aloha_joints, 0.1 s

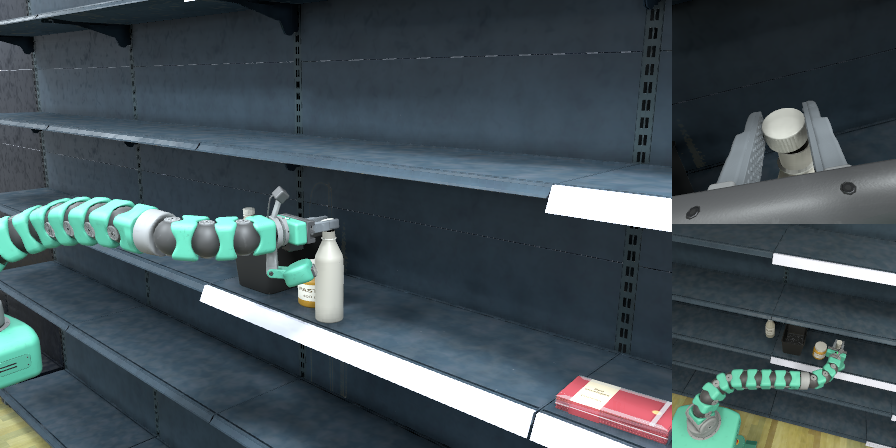R joints 37 23 25 4 -103 -23 -95, 511 -732 226, 96 -27 1, -27 -96 2, 32. Torso joints 448. Camera -603 -1616 541, 77 60 -22, 61 -79 0
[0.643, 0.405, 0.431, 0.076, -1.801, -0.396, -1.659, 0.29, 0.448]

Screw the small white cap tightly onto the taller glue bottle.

[0.644, 0.405, 0.434, 0.075, -1.801, -0.398, -1.658, 0.20, 0.448]
